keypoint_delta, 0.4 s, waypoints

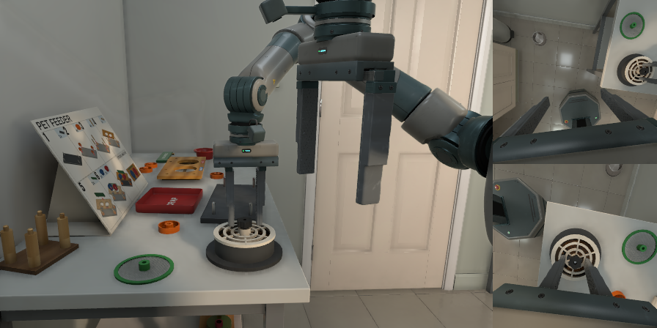R 0 287 728, 1 100 0, -99 1 -10, 47. L 110 118 446, 0 100 0, -34 0 94, 128. Camera 366, 0 22 97, 100 -1 0

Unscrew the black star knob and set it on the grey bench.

R500505500500500497499500503 L500500500501500500501500500
